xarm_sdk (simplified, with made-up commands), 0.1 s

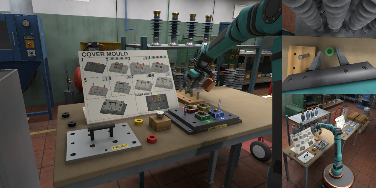R 706 -445 38, 41 0 -91, 0 -100 0, 45. Base. Camera 81 434 315, 75 -60 -30, -62 -78 1
arm.set_servo_cartesian([706.3, -444.9, 38.4, 179.9, -24.0, 0.0])
arm.set_gripper_position(349)
base.move(0.0, 0.0, 0.0)

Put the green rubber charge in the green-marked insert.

arm.set_servo_cartesian([706.3, -445.3, 34.8, 179.9, -24.0, 0.0])
